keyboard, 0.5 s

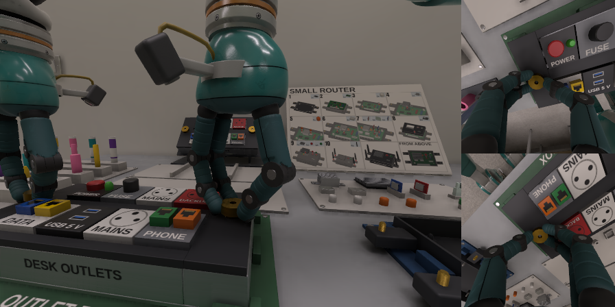R 4 76 178, -3 100 2, -71 -3 70, 13, tips 0 -15 144, 12 14 146, -12 16 146. L -229 77 215, -3 100 3, 85 4 -53, 13, tips 0 15 144, 12 -15 146, -12 -14 145. Base. Camera 134, 0 16 99, 100 0 0

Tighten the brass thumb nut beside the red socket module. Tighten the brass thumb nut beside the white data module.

R> x13 L> a1 s1 e23 x13
